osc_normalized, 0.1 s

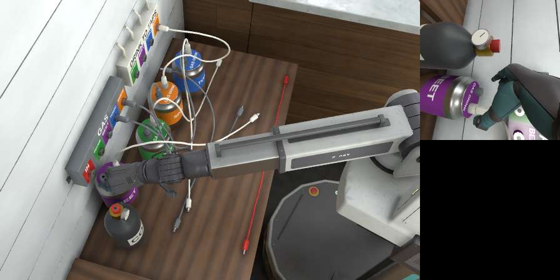R 708 460 987, 67 -24 -70, 41 91 8, 58, tips 15 -5 122, 15 99 120, 6 36 87, -8 32 79, -18 32 71. Base. Camera 194 771 2155, 26 -42 -87, -85 -53 0

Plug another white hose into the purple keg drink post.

[0.016, -0.006, -0.012, -0.055, -0.039, 0.054, -0.24, 0.000, 0.000, 0.000, 0.000, 0.000, 0.000, 0.000, 0.000, 0.000, 0.000, 0.000, 0.000, 0.000, 0.000, 0.000, 0.000, 0.000, 0.000]
